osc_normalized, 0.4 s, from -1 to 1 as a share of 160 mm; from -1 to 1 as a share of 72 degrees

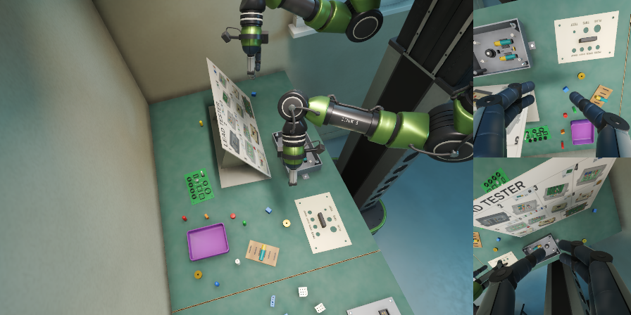R 340 -229 346, 0 0 -100, -50 -86 0, 19, tips 0 -19 145, 12 18 147, -12 18 147. L 354 61 183, -1 0 -100, 39 92 0, 53, tips 0 36 145, 12 -35 147, -12 -35 146. Base. Camera 592 390 926, -12 -51 -85, -92 38 -9

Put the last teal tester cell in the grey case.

[-0.001, 0.002, 0.001, 0.000, 0.000, 0.000, 0.69, 0.000, 0.000, 0.000, 0.000, 0.000, 0.000, 0.000, 0.000, 0.000, 0.480, 0.427, 0.293, -0.009, 0.005, -0.119, 0.16, 0.000, 0.000, 0.000, 0.000, 0.000, 0.000, 0.000, 0.000, 0.000, 0.000, 0.000, 0.000]
